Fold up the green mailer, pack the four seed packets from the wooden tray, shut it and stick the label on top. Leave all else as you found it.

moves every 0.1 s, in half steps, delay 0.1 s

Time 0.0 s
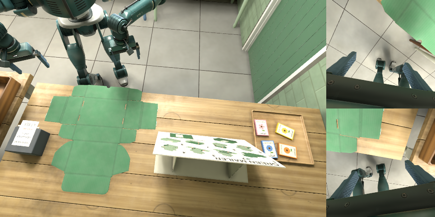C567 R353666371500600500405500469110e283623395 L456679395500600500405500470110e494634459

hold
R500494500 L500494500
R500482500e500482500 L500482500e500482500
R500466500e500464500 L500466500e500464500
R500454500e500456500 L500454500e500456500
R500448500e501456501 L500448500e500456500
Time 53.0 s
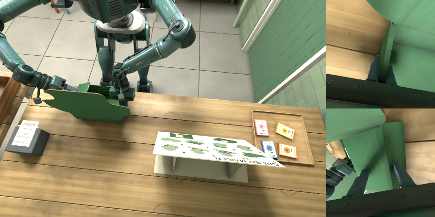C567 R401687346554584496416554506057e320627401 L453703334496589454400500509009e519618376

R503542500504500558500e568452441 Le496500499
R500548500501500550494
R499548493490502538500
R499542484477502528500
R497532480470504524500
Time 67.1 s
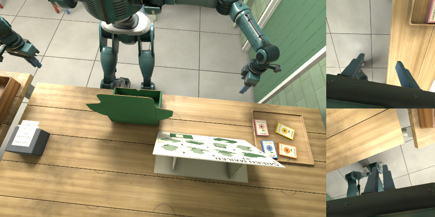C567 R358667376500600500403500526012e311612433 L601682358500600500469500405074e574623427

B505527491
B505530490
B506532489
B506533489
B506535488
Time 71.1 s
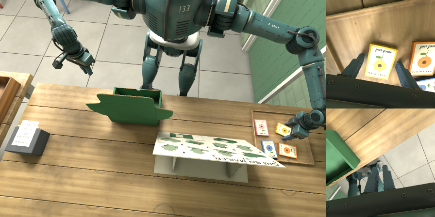C567 R417667366500600500409500543012e380612431 L653705308500600500452500412074e637626377

hold
L500500500500500500496
L500500500500500500496
hold
L500500500500500500496
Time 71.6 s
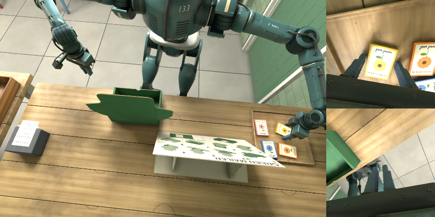C567 R417667366500600500409500543012e380612431 L653705308500600500453500412066e637626377

L500500500500500500496
L500500500500500500496
L500500500500500500496
L500500500500500500496
L500500500500500500496
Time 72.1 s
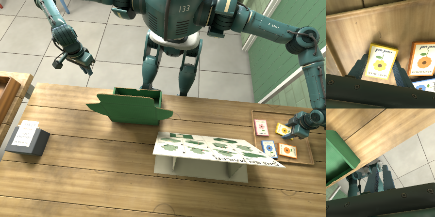C567 R417667366500600500409500543012e380612431 L653705308500600500453500412057e637626377

hold
L500500500500500500496
L500500500500500500505
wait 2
L499462499
L494426500500502500500
L476422507500506500500
L452440511501508499500
L421462516503514500500
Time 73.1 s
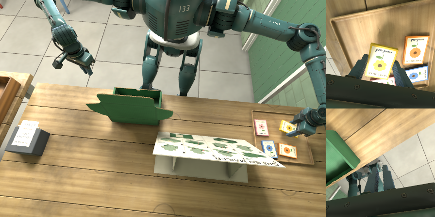C567 R417667366500600500409500543012e380612431 L649691308500600499451499413057e640625383

L395480522501520501500
L384488527501522501500
L378490527501524501500
L378490527501524501500
L375490527500524503500
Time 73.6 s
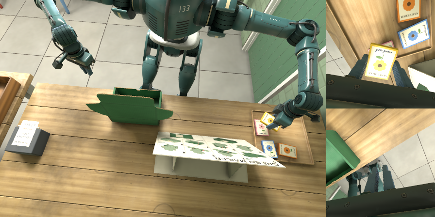C567 R417667366500600500409500543012e380612431 L620686315501600500434500424057e641626387

L375490527500524503500
L375492527501522501500
Re501500501 L374492526501522501500e481480449
L375490527501524501500e475470443
L377486526501524501500e467472432
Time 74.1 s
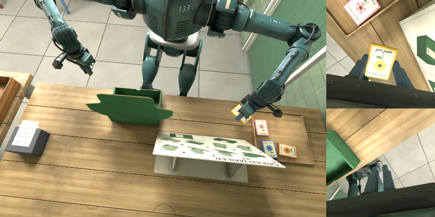C567 R417667366500600500410500543012e380612431 L586683323501600499419500441057e636621376

L377490528501524501500e453472423
L375492527501524501500e443466419
L377490526501524501500
L375490527501522501500
L377492526500522503500
